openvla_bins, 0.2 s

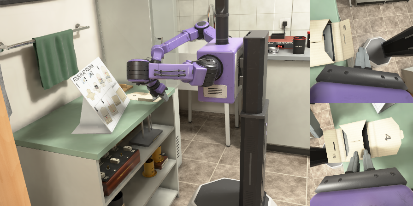R -17 -96 1901, -15 99 -8, -89 -10 45, 16. L 60 -24 1763, 49 55 67, 70 20 -68, 0. Base. Camera 626, -8 -93 -35

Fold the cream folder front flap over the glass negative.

128 128 128 128 128 128 39 128 128 128 128 128 128 1 128 128 128
